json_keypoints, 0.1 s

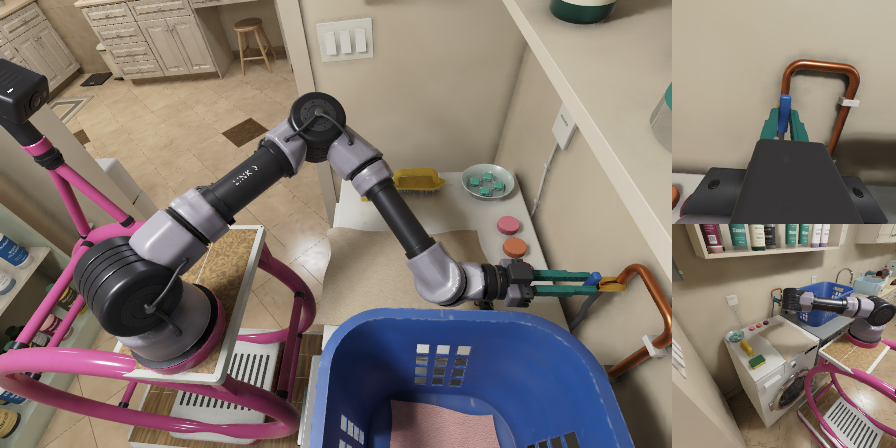R 989 0 1050, 100 0 -1, 0 -100 0, 16. Camera 653 -345 1639, -16 63 -76, 99 9 -13
{"arm": {"points": [868.8, 0.1, 1050.5, 988.8, 18.1, 1049.8, 988.8, -17.8, 1049.9]}}

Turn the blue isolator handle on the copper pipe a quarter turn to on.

{"arm": {"points": [868.9, 0.8, 1050.4, 988.9, 10.8, 1050.1, 988.9, -9.2, 1050.4]}}
